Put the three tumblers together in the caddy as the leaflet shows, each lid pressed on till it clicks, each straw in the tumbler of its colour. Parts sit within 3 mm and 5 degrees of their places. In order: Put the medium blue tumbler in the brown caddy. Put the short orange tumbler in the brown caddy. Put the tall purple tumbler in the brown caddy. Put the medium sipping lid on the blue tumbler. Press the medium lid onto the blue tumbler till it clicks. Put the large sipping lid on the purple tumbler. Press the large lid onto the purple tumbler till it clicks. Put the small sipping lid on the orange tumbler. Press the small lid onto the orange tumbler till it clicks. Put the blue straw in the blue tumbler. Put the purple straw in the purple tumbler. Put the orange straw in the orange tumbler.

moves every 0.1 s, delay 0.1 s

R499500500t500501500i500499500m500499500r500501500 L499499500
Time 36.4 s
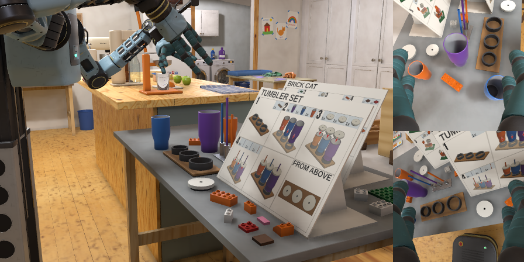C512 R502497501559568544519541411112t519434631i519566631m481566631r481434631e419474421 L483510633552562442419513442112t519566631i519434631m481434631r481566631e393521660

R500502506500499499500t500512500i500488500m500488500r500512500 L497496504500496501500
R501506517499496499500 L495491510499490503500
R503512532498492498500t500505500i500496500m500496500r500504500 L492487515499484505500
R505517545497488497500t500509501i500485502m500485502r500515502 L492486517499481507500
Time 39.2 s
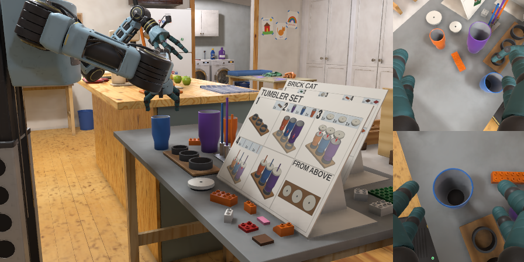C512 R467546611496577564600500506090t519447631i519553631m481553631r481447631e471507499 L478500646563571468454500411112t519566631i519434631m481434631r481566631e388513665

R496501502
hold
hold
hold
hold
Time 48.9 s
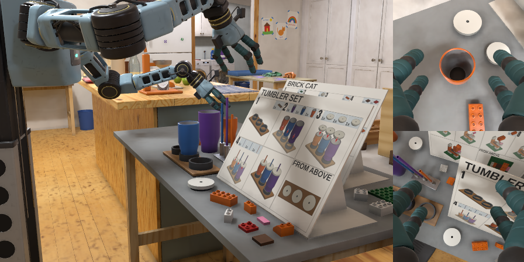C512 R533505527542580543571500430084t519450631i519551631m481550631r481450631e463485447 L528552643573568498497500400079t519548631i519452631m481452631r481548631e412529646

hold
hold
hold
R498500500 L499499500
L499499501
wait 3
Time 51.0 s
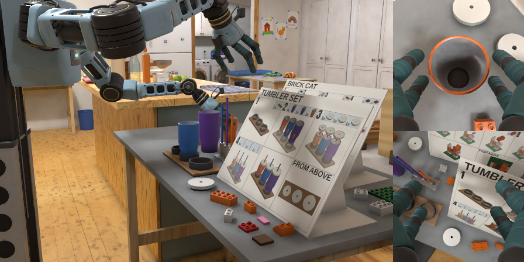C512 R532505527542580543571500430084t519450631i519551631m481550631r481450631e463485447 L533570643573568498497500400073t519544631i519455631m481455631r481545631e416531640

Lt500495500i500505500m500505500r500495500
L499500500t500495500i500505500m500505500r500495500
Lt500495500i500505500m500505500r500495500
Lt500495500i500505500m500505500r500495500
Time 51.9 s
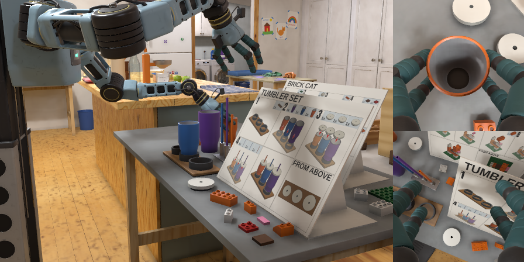C512 R532505527542580543571500430084t519450631i519551631m481550631r481450631e463485447 L533570643573568498497500400053t519534631i519465631m481465631r481535631e416531640

Lt500492499i500512499m500512499r500490499
L499498500t500488498i500518497m500518497r500483497
L498492500r500483497
L497485499500501500500t500489498
L490476498500505500500
L481472495500510500500
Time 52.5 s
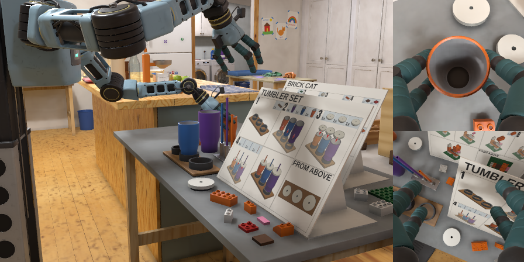C512 R533505527542580543571500430084t519450631i519551631m481550631r481450631e463485447 L532567643573568497496500400050t519533631i519466631m481466631r481534631e415531642

L468474492500516500500e475496521
L459479489500520500500e468495523
L454485488500522500500e465493523
L453489488500523501500e466490523
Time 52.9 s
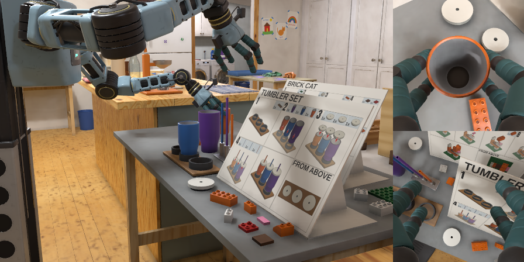C512 R532505527542580543571500430084t519450631i519551631m481550631r481450631e463485447 L522559640571568485478501402050t519533631i519466631m481466631r481533631e404529650

L454493488500524501500e468488520
L455495488500524501500e471487518
L455496488499524501500e472487516
L453496488499524501500e473487514
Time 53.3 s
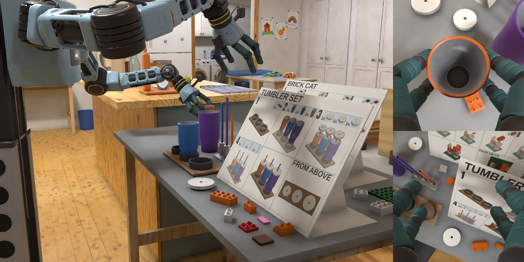C512 R532505528542580543571500430084t519450631i519551631m481550631r481450631e463485447 L506557635564569467453501412050t519533631i519466631m481466631r481533631e393525657

L450496487499524501500e472487512
L449496486500523501500
L454496487500520501500
L462496489500515501500
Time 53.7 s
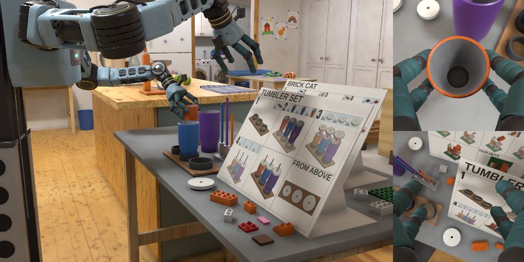C512 R532505528542580543571500430084t519450631i519551631m481550631r481450631e463485447 L489556631552570451431501428050t519532631i519466631m481466631r481533631e382520661

L477497493
L488499496500504500500
hold
hold
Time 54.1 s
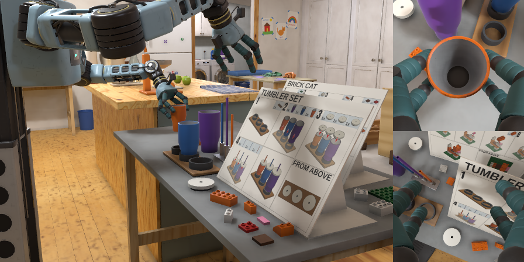C512 R532505528542580543571500430084t519450631i519551631m481550631r481450631e463485448 L481555629547570446424501435050t519532631i519466631m481466631r481533631e379518661

hold
L500499489
L501500478
L502500466500500501500
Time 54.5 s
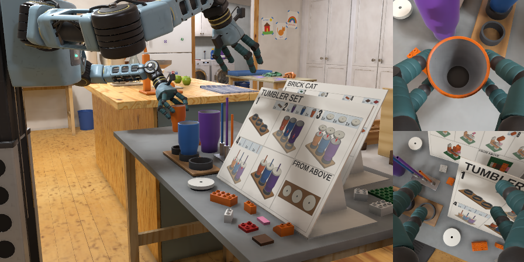C512 R532505528542580543571500430084t519450631i519551631m481550631r481450631e463485448 L481555626547570446424501435050t519532631i519467631m481466631r481533631e379519661

L502501459
L503500455
L503501454501501500500e515516489
L503502454
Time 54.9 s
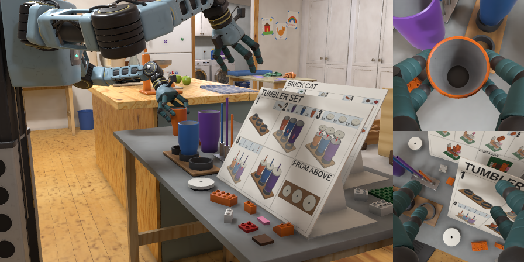C512 R532505528542580543571500430084t519450631i519551631m481550631r481450631e463485448 L483556611546571446424500435050t519532631i519467631m481466631r481533631e383522659

L502504454501500501500
L502506455
L502508459
L501510470
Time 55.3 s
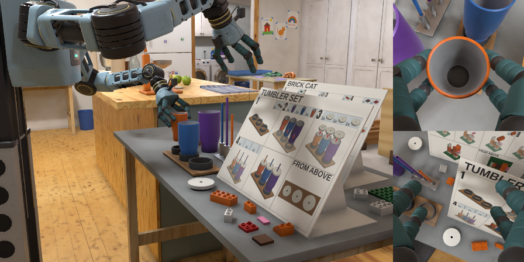C512 R532505527542580543571500430084t519450631i519551631m481550631r481450631e463485448 L484558595545572447424500435050t519532631i519467631m481466631r481533631e389528654

L500512482
L499513493
L499512498
L499511500
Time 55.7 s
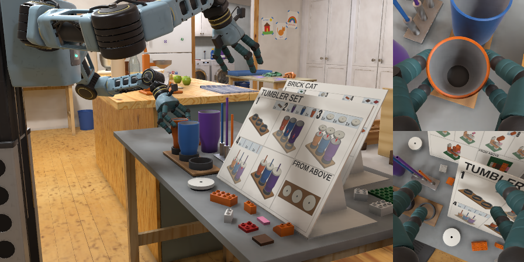C512 R532505527542580543571500430084t519450631i519551631m481550631r481450631e463485448 L484563591545572447424500435049t519532631i519467631m481466631r481533631e390531651

L499511500
L499510500
L498509500
L498506500
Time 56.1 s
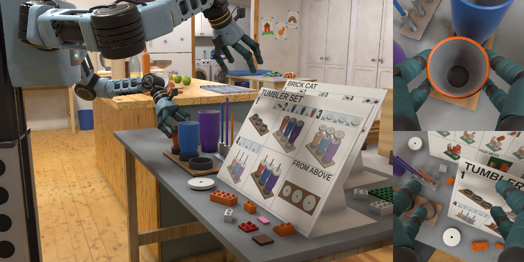C512 R532505527542580543571500430084t519450631i519551631m481550631r481450631e463485448 L484566591545572447424500435049t519532631i519467631m481466631r481533631e389531650

L499503500
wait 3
Lt500495499i500508499m500509499r500492499
L499499500t499500500i500499500m500499500r500499500
Lt500502500i500498500m500498500r500502500
Lt500504500i500496500m500496500r500504500
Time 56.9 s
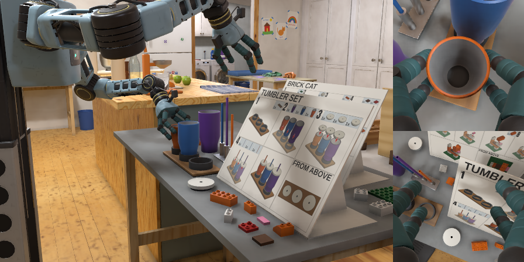C512 R532505527542580543571500430084t519450631i519551631m481550631r481450631e463485448 L484567591545572447424500435053t519534631i519465631m481464631r481535631e389532650

Lt500511500i500490500m500490500r500510500
L499498500t500523500i500478500m500478500r500522500
L498490502i500480500r500521500e501500500
L496481503r500514499
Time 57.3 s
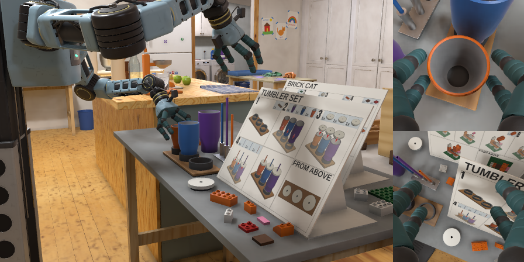C512 R532505527542580543571500430084t519450631i519551631m481550631r481450631e463485448 L484566591545572447424500435090t519554631i519447632m481447632r481552632e389531650

L494471505501498501500
L493463506501495501500
L493455507501491501500
L494450507501489501500
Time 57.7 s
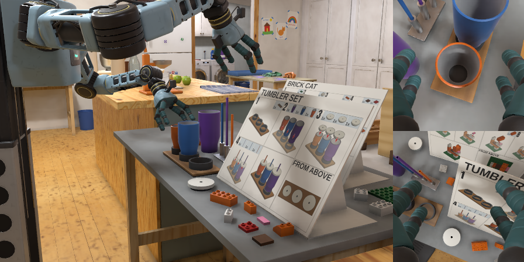C512 R532505527542580543571500430084t519450631i519551631m481550631r481450631e463485448 L482554593547573450427500431099t519558631i519442631m481442631r481558631e388529654

L501454508501488502500e512495503
L511463510501488502500e520499498
L526476516501487502500e527502494
R499500500 L538486523502485502500e532502493
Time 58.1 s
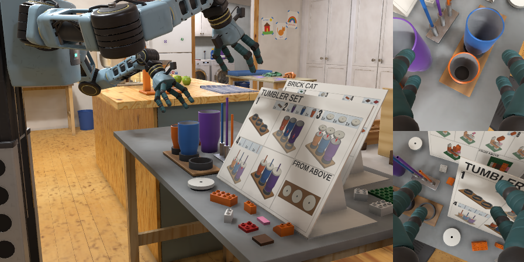C512 R532505527542580543571500430084t519450631i519551631m481550631r481450631e463485448 L486541597552574458438499421100t519558631i519442631m481442631r481558631e394527654

L546494527502484502500e535502491
L547497528502485501500e534500490
L540499525501488501500e528499492
L530499519501492500500e521498493
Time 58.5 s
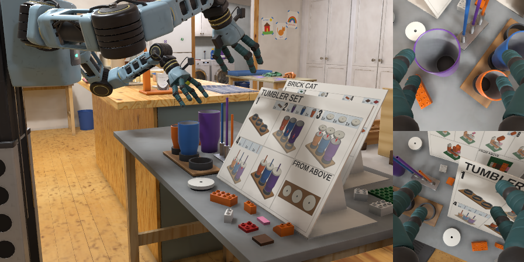C512 R532505528542580543571500430084t519450631i519551631m481550631r481450631e463485448 L502539607556576469453499412100t519558631i519442631m481442631r481558631e405527651

L517499512
L507499505501498499500
L501500501
hold
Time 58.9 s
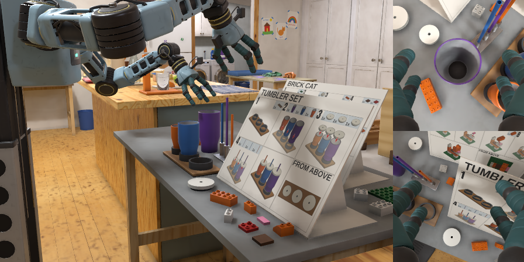C512 R532505527542580543571500430084t519450631i519551631m481550631r481450631e463485447 L506539610558577472456500410100t519558631i519442631m481442631r481558631e408527650

hold
hold
L502511499
L505523498
L508535497
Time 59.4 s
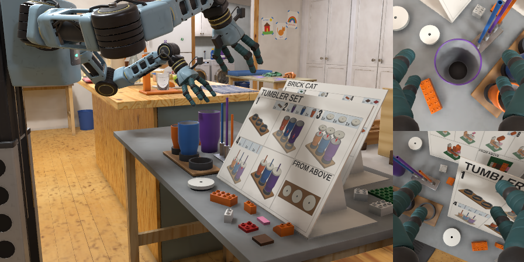C512 R532505527542580543571500430084t519450631i519551631m481550631r481450631e463485447 L507541609558577472456500410100t519558631i519442631m481442631r481558631e408528649

L509538496
L508535496
L506528496
L503518497
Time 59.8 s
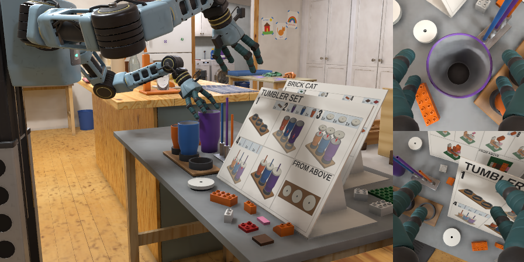C512 R532505527542580543571500430084t519450631i519551631m481550631r481450631e463485447 L510554608558577472456500410100t519558631i519442631m481442631r481558631e408530647

hold
hold
hold
hold
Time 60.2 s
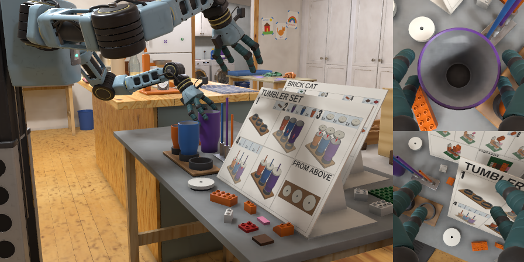C512 R532505527542580543571500430084t519450631i519551631m481550631r481450631e463485447 L511557608558577472456500410100t519558631i519442631m481442631r481558631e408531646

L499500500t500495500i500505500m500505500r500494500
hold
Lt500495500r500494500
L499500500t500495500i500504500m500504500r500494500
Lt500495500i500504500m500504500r500494500
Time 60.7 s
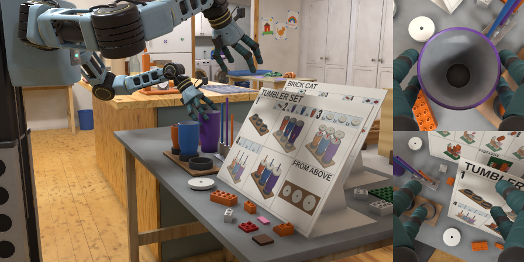C512 R532505527542580543571500430084t519450631i519551631m481550631r481450631e463485447 L511557608558577472456500410088t519552631i519447631m481447631r481551631e408531646

Lt500495500i500504500m500505500r500494500
Lt500495500i500504500m500505500r500494500
Lt500495500i500504500m500505500r500494500
Lt500495500i500504500m500505500r500494500
Lt500495500i500505500m500505500r500494500
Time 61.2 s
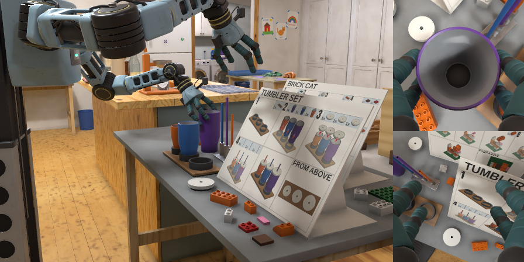C512 R532505527542580543571500430084t519450631i519551631m481550631r481450631e463485447 L511558608558577472456500410076t519544631i519452631m481453631r481544631e407531646

Lt500499500i500501500m500501500r500498500
Lt500495500i500508500m500508500r500491500
Lt500490500i500515500m500515500r500484500
L499498500t500488500i500519500m500519500r500481499
L499492500e503501498
L498484500m500518499
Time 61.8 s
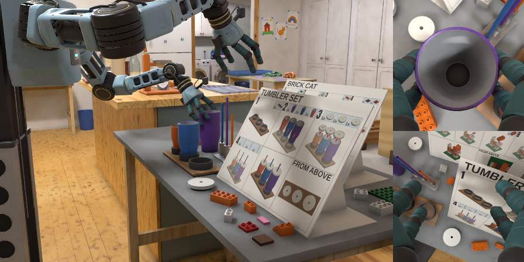C512 R532505527542580543571500430084t519450631i519551631m481550631r481450631e463485447 L511557608558577472456500410071t519542631i519454631m481455631r481542631e408531646

L496471497500501500500
L493460494500502500500
L488450488500504500500
L483443482500505500500e515490503
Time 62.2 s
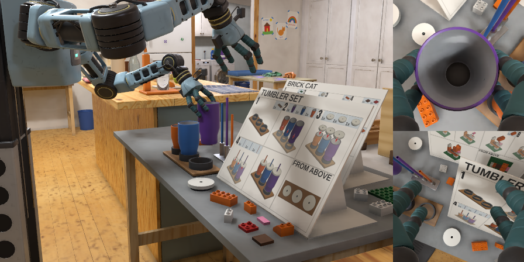C512 R532505528542580543571500430084t519450631i519551631m481550631r481450631e463485447 L509545606557577471455500411071t519542631i519455631m481455631r481542631e410529648

L479441476500505500500e518490500
L476441472500506500500e522490498
L476443469500506500500e526488496
L475444467500507501500e530487493
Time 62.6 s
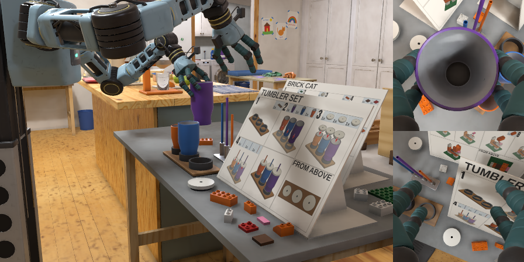C512 R532505527542580543571500430084t519450631i519551631m481550631r481450631e463485447 L502525597556577468449501414071t519542631i519455631m481455631r481542631e416525648

L476447464500507501500e534485488
L477450460500508501500e537482485
L479457457500507501500e536476489
L482464455500507500500e534470492
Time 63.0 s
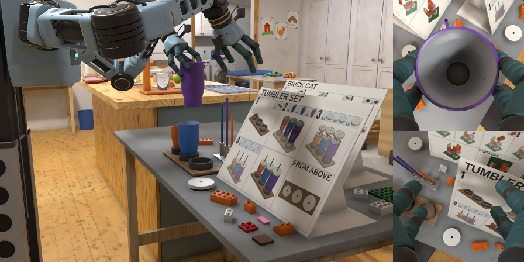C512 R532505527542580543571500430084t519450631i519551631m481550631r481450631e463485447 L494508584552577463442500418071t519542631i519455631m481455631r481542631e428519644

L486476454500506500500e530472493
L490487454500506500500
L495500455499506500500
L500511456499506501500
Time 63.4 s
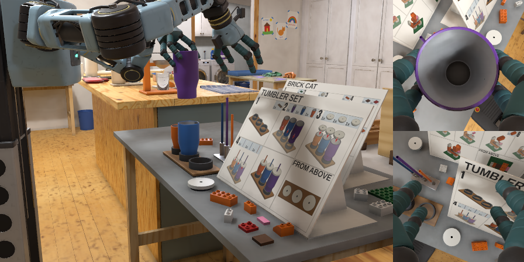C512 R532505527542580543571500430084t519450631i519551631m481550631r481450631e463485447 L491503568549578461437501422071t519542631i519455631m481456631r481542631e438511640

L505523456499506500500
L509532455500506500500
L512541455500507500500
L514546457500507500500e500517475
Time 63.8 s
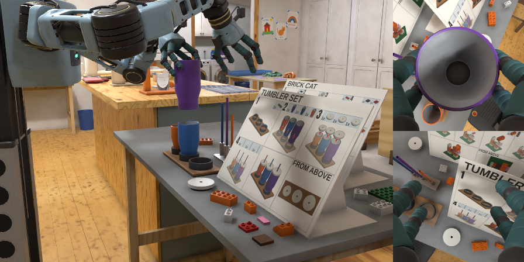C512 R532505527542580543571500430084t519450631i519551631m481550631r481450631e463485447 L494513552546578458432500427071t519542631i519455631m481456631r481542631e441514631

L515550459499507500500
L516552462499506499500
L517553464499505499500
L517551468500505499500
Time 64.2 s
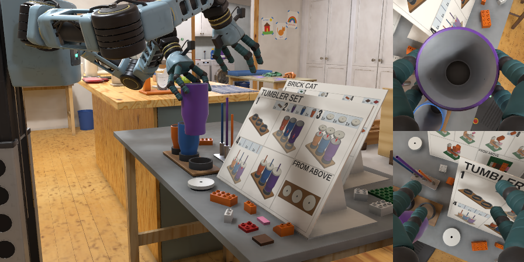C512 R532505527542580543571500430084t519450631i519551631m481550631r481450631e463485447 L500530538542578454426500432071t519542631i519455631m481456631r481542631e441519623

L514543473
L510533480499503499500
L505520489
hold
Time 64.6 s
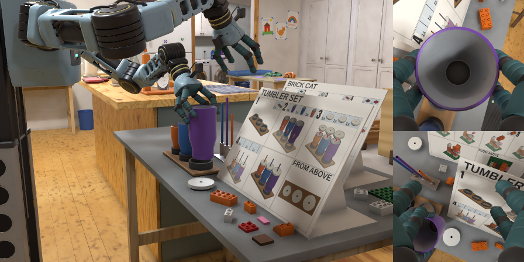C512 R532505527542580543571500430084t519450631i519551631m481550631r481450631e463485447 L505543530540578452424500435071t519542631i519455631m481456631r481542631e441521617

hold
L499499501500500500500
hold
hold
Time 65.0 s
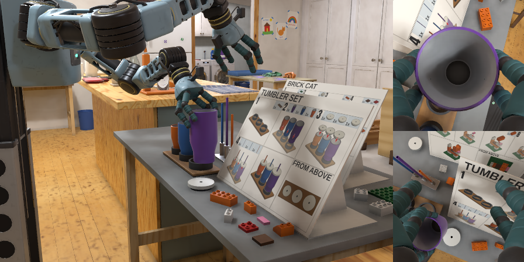C512 R532505527542580543571500430084t519450631i519551631m481550631r481450631e463485447 L505544530540578452424500436071t519542631i519455631m481456631r481542631e441522617

L497499512e496504506
L496500525501500500500
L494502539
L494505545502500501500
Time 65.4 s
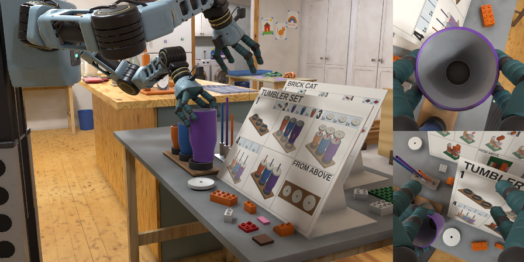C512 R532505527542580543571500430084t519450631i519551631m481550631r481450631e463485447 L504544536540578453424500436071t519542631i519455631m481456631r481542631e438523622

L494509540502500501500
L496513530
L497514517
L498513508
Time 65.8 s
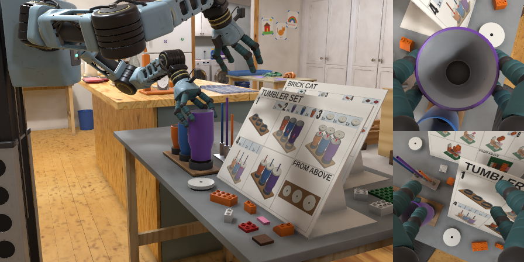C512 R532505527542580543571500430084t519450631i519551631m481550631r481450631e463485447 L503548548540579454424501435071t519542631i519455631m481456631r481542631e434524631

L498512502
L498512500
L499512500
L499510501
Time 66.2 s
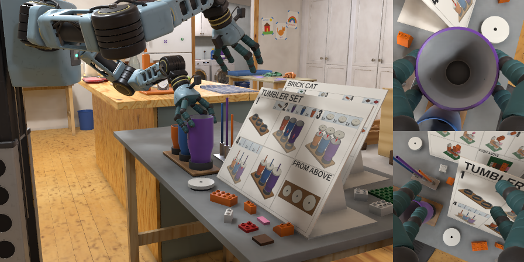C512 R532505527542580543571500430084t519450631i519551631m481550631r481450631e463485447 L503553548540580454424501436071t519542631i519455631m481456631r481542631e433525631

L499507501
hold
hold
Lt500492500i500513500m500513500r500486499
L499499501t500497500i500504500m500504500r500495500
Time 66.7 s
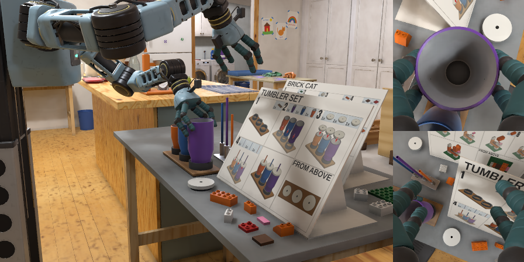C512 R532505527542580543571500430084t519450631i519551631m481550631r481450631e463485447 L503555548539580454424501436075t519544631i519453631m481454631r481543631e432525631

Lt500501500i500499500m500499500r500501500
Lt500503500i500497500m500497500r500503500
Lt500505500i500496500m500495500r500505500
L498498501t500513500i500489500m500488500r500513500
L497490502t499511500i500491500m500492500r500511500
L496480504t499506500i500496500r500507500e502497501
L494468505
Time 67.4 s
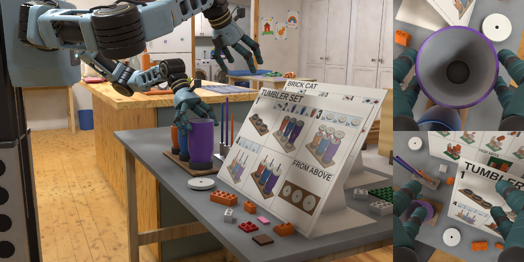C512 R532505527542580543571500430084t519450631i519551631m481550631r481450631e463485447 L502553548540580454424501436095t519556631i519444631m481445631r481554631e432525631

L493460505t500499500
L494459500
L495464493
L498476479
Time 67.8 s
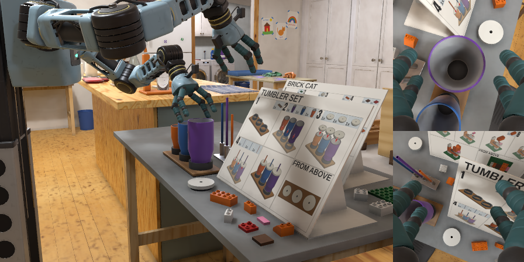C512 R532505527542580543571500430084t519450631i519551631m481550631r481450631e463485447 L501540549540579454424501435094t518555631i519445631m481445631r481555631e435521632

L500488465499500500500
L503497450
L504499441498500499500e516498453
L503501441e513498452
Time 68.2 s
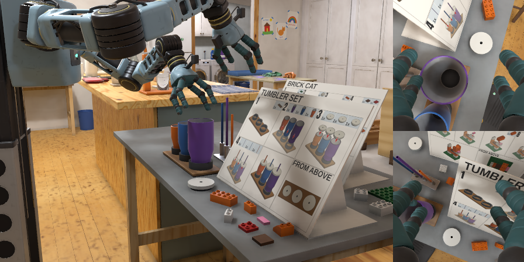C512 R532505527542580543571500430084t519450631i519551631m481550631r481450631e463485447 L501536537539579454424500435094t518555631i519445631m481445631r481555631e442519620

L502504447498500498500
L501514457
L501524465
L501540474
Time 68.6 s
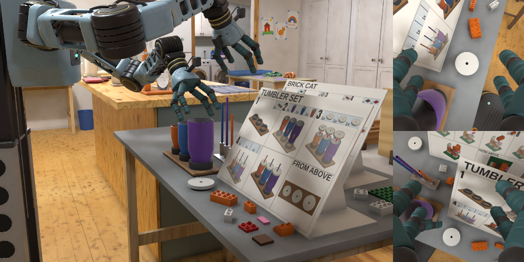C512 R532505527542580543571500430084t519450631i519551631m481550631r481450631e463485447 L503539518540578453424500435094t518555631i519445631m481445631r481555631e444519607

L500551480498500499500
L500559487498500498500e485519489
L499561492e484520491
L498554496
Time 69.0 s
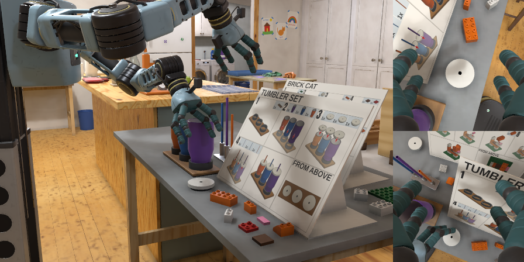C512 R532505527542580543571500430084t519450631i519551631m481550631r481450631e463485448 L503556511541577452424500435094t518555631i519445631m481445631r481555631e440524602

L498542499499500499500
L498525501
hold
hold
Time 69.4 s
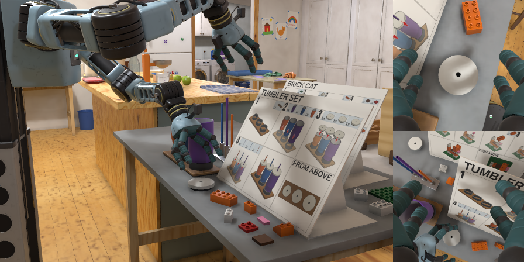C512 R532505527542580543571500430084t519450631i519551631m481550631r481450631e463485448 L503570510541577451424500435094t518555631i519445631m481445631r481555631e437527601

hold
hold
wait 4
L501512499
L503525496
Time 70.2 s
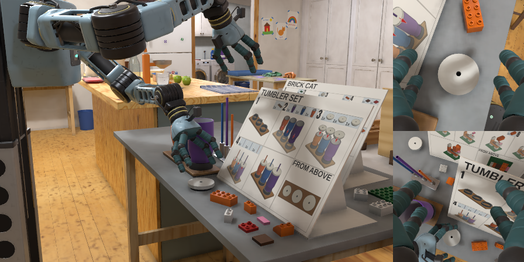C512 R532505527542580543571500430084t519450631i519551631m481550631r481450631e463485448 L503571510542577451424500435094t518555631i519445631m481445631r481555631e437527601

L504532494
L504529494
L502518497
L501509499
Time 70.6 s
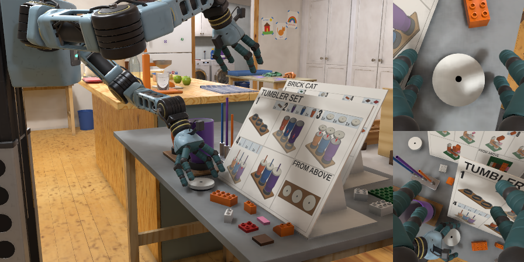C512 R532505527542580543571500430084t519450631i519551631m481550631r481450631e463485448 L505581508541577451424500436094t518555631i519445631m481445631r481555631e436527596

hold
L499499501
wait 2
L499500500t500494500i500505500m500505500r500495500
L499501500t500488500i500511500m500511500r500489500
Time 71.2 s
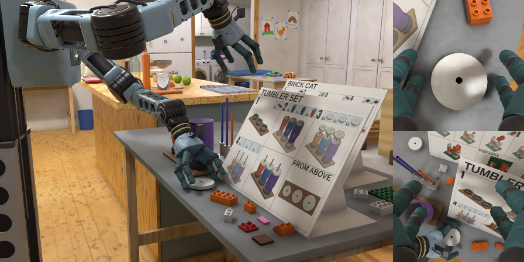C512 R532505527542580543571500430084t519450631i519551631m481550631r481450631e463485448 L505582508541577451424500435093t518555631i519445631m481445631r481555631e436527596

Lt500488500i500511500m500511500r500489500
L499500500t500496500i500510500m500510500r500490500
Lt500496500i500504500m500504500r500496500
Li500504500m500504500r500496500
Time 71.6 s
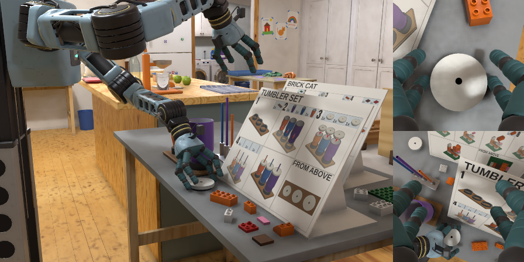C512 R532505527542580543571500430084t519450631i519551631m481550631r481450631e463485448 L505582508541577451424500436071t518544631i519457631m481456631r481543631e436527595

Lt500493500i500509500m500509500r500491500
L499498501t500486499i500521498m500522498r500478498
L499492501t500482497i500527495m500529495r500471495
L498484502t500505500i500494500m500501500r500499500
